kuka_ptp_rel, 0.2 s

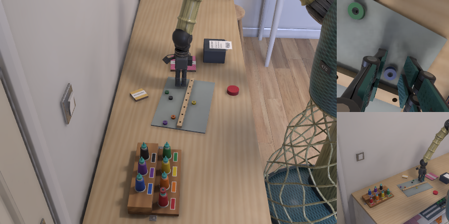R joints 134 37 -4 117 -69 -23 57, 580 -450 33, 0 0 -100, -36 -93 0, 28. Torso joints 692. Base. Camera 1066 863 1080, -23 -71 -67, -95 31 0

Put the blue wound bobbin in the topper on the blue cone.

PTP_REL {A1 -0.47, A2 -0.10, A3 0.03, A4 -0.22, A5 -0.07, A6 0.34, A7 0.07}
SET_torso({t1 -1.3})
